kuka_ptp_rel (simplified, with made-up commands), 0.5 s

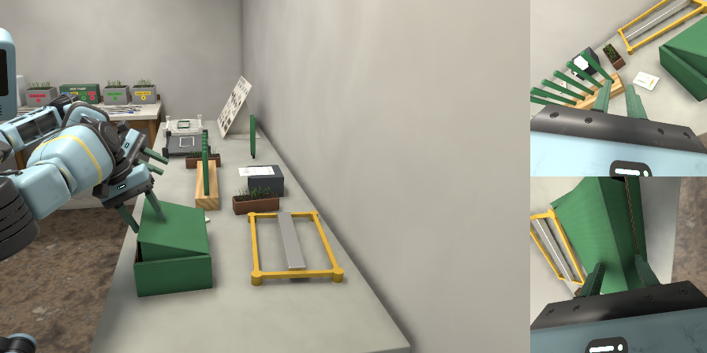R joints 141 18 -90 98 -99 88 -10, 568 -25 895, 40 1 -92, -92 -1 -40, 54. L joints 148 60 -103 132 -137 67 37, 584 229 939, 87 -8 -49, -39 -70 -59, 26. Torso joints 246. Base. Camera 692 -847 1307, 16 92 -36, 98 -17 0

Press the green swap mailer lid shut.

R: PTP_REL {A1 -2.13, A2 -2.28, A3 2.01, A4 -8.88, A5 10.51, A6 4.69, A7 -6.69}
R: GRIP(64.0)
L: PTP_REL {A1 0.02, A2 0.02, A3 0.01, A4 0.05, A5 0.01, A6 0.03, A7 0.01}
